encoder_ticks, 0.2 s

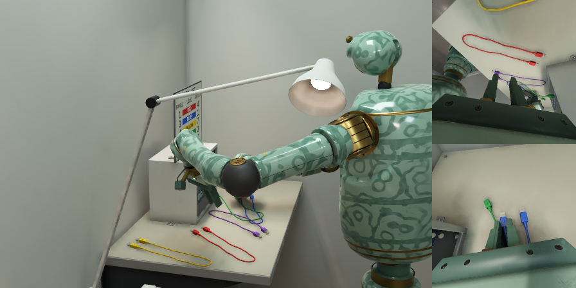R joints 55 -14 -42 45 15 -108 -57, 625 -87 839, 43 -52 -74, -77 -64 1, 13. L joints 66 65 -59 98 138 -106 -42, 447 306 966, -13 -45 -88, 96 -27 -1, 25. Torso joints 325. Base. Camera -507 1544 1534, 59 -77 -24, -79 -61 0
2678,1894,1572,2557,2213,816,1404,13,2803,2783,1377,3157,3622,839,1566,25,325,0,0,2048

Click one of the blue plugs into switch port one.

2675,1895,1579,2570,2217,801,1402,0,2803,2784,1377,3158,3622,839,1567,25,325,0,0,2048
